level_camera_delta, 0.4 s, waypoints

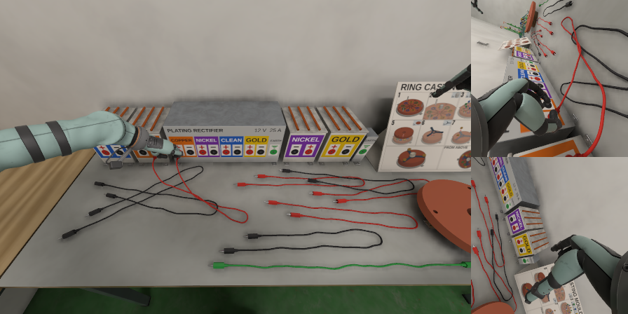R 409 164 286, 27 96 11, -36 0 93, 61, tips 13 -11 103, 13 89 104, 5 37 63. L -212 425 413, -3 91 41, -100 0 -6, 8, tips 14 -24 91, 15 -55 92, 6 -36 62. Base. Head 0 34. Camera 506, 0 72 70, 100 0 0

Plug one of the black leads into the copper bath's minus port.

R500500500500500500499t500500500i500500500m500500501 L427486478502455500500t500501500i500499500m500500500 B500500500
